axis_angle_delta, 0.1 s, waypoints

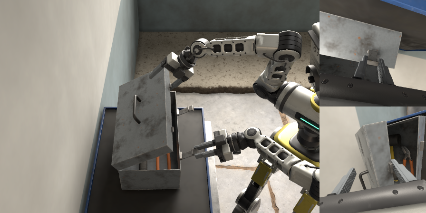R 380 -494 267, 49 -45 -74, -55 50 -67, 87. L 438 -241 114, 69 -63 -37, 67 74 0, 26. Camera 1063 228 1163, -47 -51 -72, -72 69 -1

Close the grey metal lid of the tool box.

right position: -1.3 1.2 -2.8; rotation: 0.48 0.87 0.03 0.2; gripper: 8.7
left position: -0.1 0.1 -0.2; rotation: 0.69 0.68 -0.24 1.1; gripper: 2.2
